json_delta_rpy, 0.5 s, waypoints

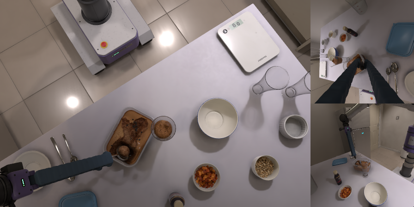R 880 -332 148, 14 49 -86, -18 -84 -51, 20. Camera 945 -158 985, -15 9 -98, 55 84 0

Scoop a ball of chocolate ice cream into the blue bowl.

{"arm": {"position": {"x": -0.4, "y": -0.3, "z": -0.1}, "rotation": {"roll": -0.2, "pitch": 0.2, "yaw": 0.0}, "grip": 0.00}}
